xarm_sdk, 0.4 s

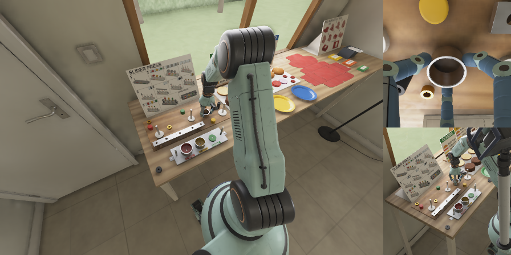R 484 -192 37, 0 0 -100, 53 85 0, 49, tips 0 -33 147, 28 16 146, -28 16 147. Base. Head -30 55. Camera 34 174 670, 50 -29 -82, -50 -87 0
arm.set_servo_cartesian([483.9, -191.8, 37.1, -179.7, -0.2, 148.0])
arm.set_gripper_position(292)
arm.move_thumb(0.0, -33.3, 146.5)
arm.move_index(27.7, 16.0, 146.2)
arm.move_middle(-27.7, 16.0, 146.5)
base.move(0.0, 0.0, 0.0)
head.move(-30.0, 54.7)

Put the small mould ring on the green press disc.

arm.set_servo_cartesian([482.1, -190.7, 51.3, -179.7, -0.2, 148.0])
arm.set_gripper_position(199)
arm.move_thumb(0.0, -22.9, 143.6)
arm.move_index(14.3, 8.3, 141.6)
arm.move_middle(-14.3, 8.3, 141.8)
base.move(0.0, 0.1, 0.0)
